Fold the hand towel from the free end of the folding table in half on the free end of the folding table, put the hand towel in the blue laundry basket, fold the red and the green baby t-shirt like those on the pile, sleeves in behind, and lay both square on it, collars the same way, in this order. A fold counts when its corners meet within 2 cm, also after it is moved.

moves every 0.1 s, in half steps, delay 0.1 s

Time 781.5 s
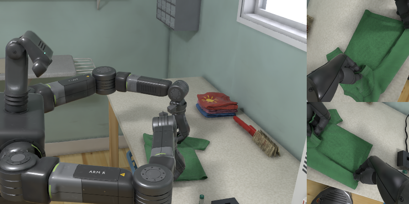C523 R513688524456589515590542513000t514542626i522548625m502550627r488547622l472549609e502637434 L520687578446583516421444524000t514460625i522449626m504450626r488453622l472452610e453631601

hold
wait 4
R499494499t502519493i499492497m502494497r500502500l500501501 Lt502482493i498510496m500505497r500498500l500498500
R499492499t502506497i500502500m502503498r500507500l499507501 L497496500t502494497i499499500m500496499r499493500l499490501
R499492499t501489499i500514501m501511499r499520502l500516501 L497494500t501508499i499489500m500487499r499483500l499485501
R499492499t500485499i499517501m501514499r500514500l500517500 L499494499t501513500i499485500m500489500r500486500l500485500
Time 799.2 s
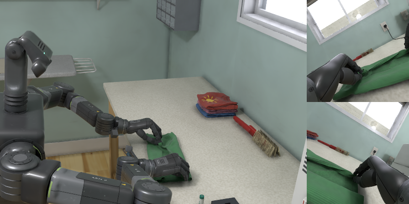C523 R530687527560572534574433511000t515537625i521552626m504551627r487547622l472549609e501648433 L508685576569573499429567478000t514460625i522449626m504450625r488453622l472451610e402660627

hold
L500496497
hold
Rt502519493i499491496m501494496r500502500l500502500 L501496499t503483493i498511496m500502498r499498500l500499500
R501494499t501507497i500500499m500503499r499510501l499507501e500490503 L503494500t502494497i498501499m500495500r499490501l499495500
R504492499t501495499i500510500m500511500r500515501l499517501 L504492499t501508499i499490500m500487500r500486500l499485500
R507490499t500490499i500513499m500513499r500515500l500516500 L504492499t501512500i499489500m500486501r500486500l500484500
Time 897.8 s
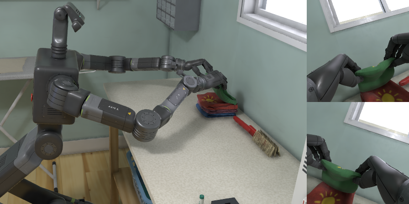C523 R579653655555562556566427516003t515534626i521552626m503552626r488547622l472549609e495661559 L572653684574562475434573484004t516468626i523450626m503450626r487453621l472451609e452659730

R484512496503500494500 L482512496500502494500
R484512496 L484512496500502494500e489518503
R489508497500500497500 L490508499501500496500
hold
hold
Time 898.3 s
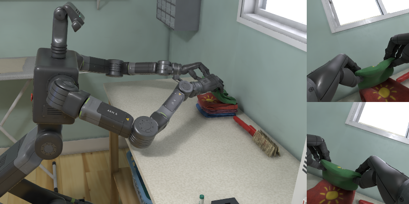C523 R576656655557560557564425515003t515534626i521552626m503552626r488547622l472549609e493666558 L569656683577559475436576485004t516468626i524450626m503450626r487453621l472451609e450663731

R499498499 L499496499
hold
hold
hold
L500498497
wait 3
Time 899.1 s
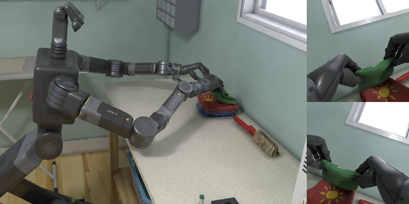C523 R576656655557560557564425515003t515534626i521552626m503552626r488547622l472549609e493666558 L569657683577559475436576485004t516468626i524450626m503450626r487453621l472451609e450663731

hold
Le501488504
Le503470511
Le504456516
Le504450516
Le506448511
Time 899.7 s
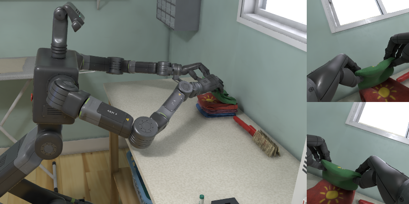C523 R576656655557560557564425515003t515534626i521552626m503552626r488547622l472549609e493666558 L569657683577559475437576485004t516468626i524450626m503450626r487453621l472451609e450658733

Le506448508
Le506448506
Le506450503
Le506458500
hold
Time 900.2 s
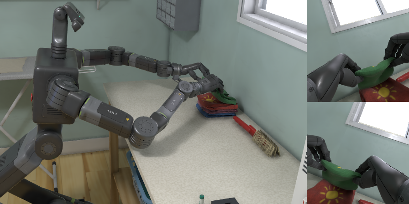C523 R576656655557560557564425515003t515534626i521552626m503552626r488547622l472549609e493666558 L569657683577559475437576485004t516468626i524450626m503450626r487453621l472451609e451645735

hold
hold
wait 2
Re503492497
Re508476491
Re511460486
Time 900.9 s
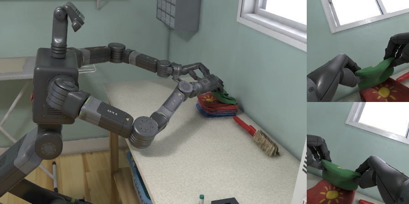C523 R576657655557560557564425515003t515534626i521552626m503552626r488547622l472549609e494664557 L569657683577559475436576485004t516468626i524450626m503450626r487453621l472451609e452642735

Re513452484
Re513450487
R497498500e510450490
Re510448493
Re507448496
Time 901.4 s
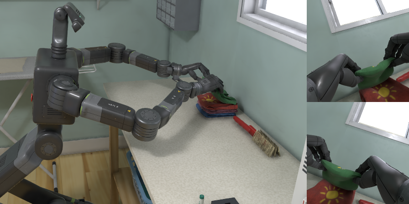C523 R576657655557559557564425515003t515534626i521552626m503552626r488547622l472549609e496654554 L569657683577559475436576485004t516468626i524450626m503450626r487453621l472451609e452642735

Re506460497
R499496499
hold
hold
hold
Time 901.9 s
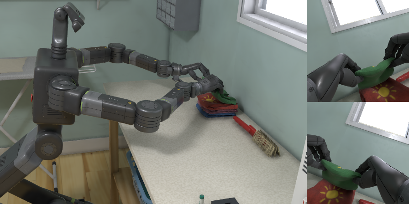C523 R576657655557560557564425515003t515534626i521552626m503552626r488547622l472549609e497646553 L569657683577559475436576485004t516468626i524450626m503450626r487453621l472451609e452642735

L497496500
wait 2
R496502499501500499500 L496502499
R491508497501500496500 L491508497500500497500
R489514497501500496500 L489514497501500496500
R489516497501500496500 L489516497501500493500
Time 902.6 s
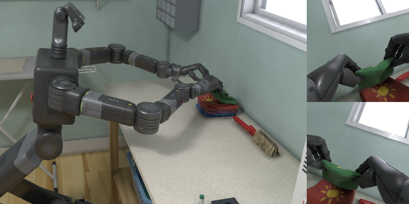C523 R575658654558558557562423515003t515534626i521552626m503552626r488547622l472549609e497649552 L568659683577558475437577485004t516468626i524450626m503450626r487453621l472451609e451644736

R489516497500500494500 L490514499
R489516497500500494500 L489516497501500496500
R489514497501500496500 L489514497501500496500
R489514497503500494500 L487516496500500494500
R490514496e494518500 L489514497500500494500
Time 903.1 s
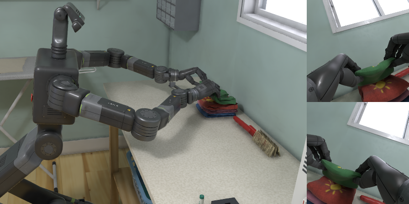C523 R573663654560555558559420514003t515534626i521552626m503552626r488547622l472549609e495655551 L566663682580555476441579486004t516468626i524450626m503450626r487453621l472451609e449651736

R491516497501500496500e494516500 L491514497501500496500
R493514499500500494500 L493514499503500494500
R492516500500500494500 L493516499
R493514499501500496500 L493512499500500494500
R491514497503500494500 L491514497500500494500
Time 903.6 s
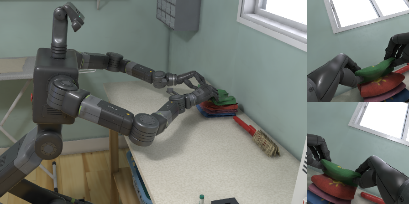C523 R572667653563552558556418514003t515534626i521552626m503552626r488547622l472549609e494659551 L565667682582552476444582486004t516468626i524450626m503450626r487453621l472451609e448655736

R493514499 L494514497503500494500
R494510500501500496500 L497510497503500494500e501512496
R497508500501500496500 L499510499501500496500
R499512499500500494500 L497512500500500494500
R499508499501500496500 L497506500
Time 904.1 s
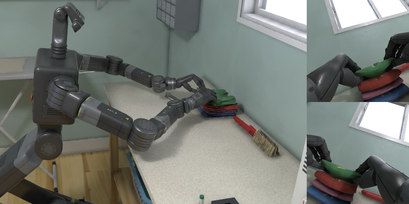C523 R571671653565549559552416513003t515534625i521552626m503552626r488547622l472549609e492665551 L564670682584548477448585487004t516468626i524450626m503450626r487453621l472451609e447660735

hold
hold
hold
hold
hold
hold
hold
hold
hold
hold
hold
hold
hold
hold
hold
hold
hold
hold
hold
hold
hold
hold
L499498499
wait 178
R500496500 L500498500
R503498500 L503498500
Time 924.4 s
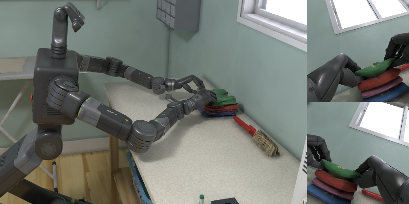C523 R571671653565548559552415512003t515534625i521552626m503552626r488547622l472549609e492666552 L564671682585548477449585487004t516468626i524450626m503450626r487453621l472451609e447661735

R504498501 L504498501
R504498501 L504498501
R504498501 L504498501
R504498501 L504498501
L503498500
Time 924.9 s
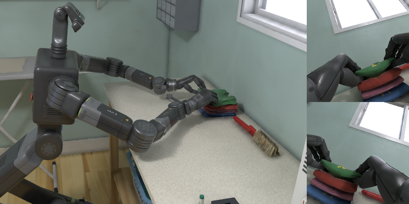C523 R573671654565548559552415512003t515534625i521552626m503552626r488547622l472549609e492666553 L565671682585548477449585487004t516468626i524450626m503450626r487453621l472451609e448662734

hold
hold
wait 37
R500494500t502522492l500501500 L500494500t501477492i496512495r500500501
R503492500t501513495i500496498m501500498r499507501l498506501 L501492501t501486495i497503498m501499498r499493501l499494501
R503490500t500498498i500510500m500511499r499518501l498517501 L503490500t500501498i499488500m501491498r499484501l499484501
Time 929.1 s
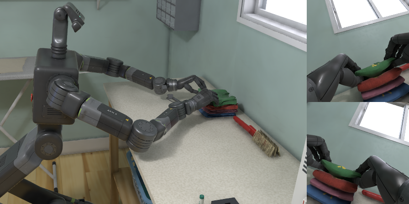C523 R573671654565548559552415512003t515534625i521552626m504553626r487547622l472549609e492666553 L566671682585548477449585487004t515468625i521450626m503450626r487453622l472451609e448661734

R503490500t500488499i500517500m500515499r500520500l500523500 L503490500t500510499i500479500m501480500r500477500l500476500
R503490500t500485500i499518499m500512499r500519500 L503490500t500512500i500480499m500482500r500482500l501485499
R503490500m500511500r501510499 L503490500t500510500i500487499m500488500r501490499
R503490500t500496500i500505499m500506500l501504499e504488501 L501490499t500504500i500496500l501496499
R503488500i500501500 L501490499t500501500
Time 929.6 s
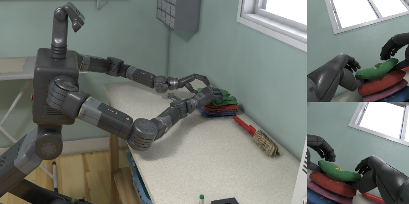C523 R574670654565548559552415512034t515521624i521571626m504569625r487572622l472573610e493665554 L567669683585548477449585487035t515478624i521428625m504429625r487429622l472429610e449661734

R501490499t500501500 L501490501i500501500
R500492500 L501490501t500499500
R500494500 L500492500
hold
R499496499
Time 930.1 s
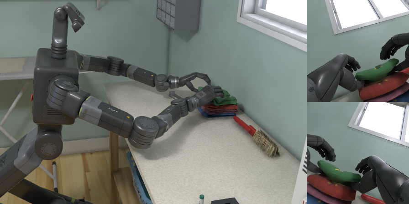C523 R575668654565548559552415512036t515521624i521573625m504572625r488573622l472575609e493663554 L568668683585548477449585487037t515479624i521428625m504427625r487428621l472425609e449660734

hold
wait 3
R493498496 L492498500
R489498492 L487498502
R486498492 L483498503
R486498492 L483496503
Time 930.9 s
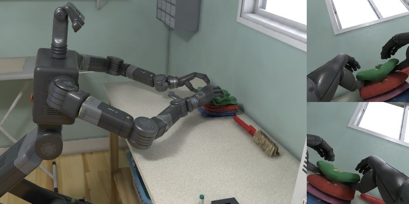C523 R574668653565548559552415512036t515521624i521573625m504572625r488573622l472575609e493663553 L567668683585548477449585487036t515479624i521428625m504427625r487428621l472425609e448660734

R486498492 L484496502
R487498490 L484498502
R486498492 L484498502e494492509
R486498492 L483498503e493492510
R484498490 L483496503
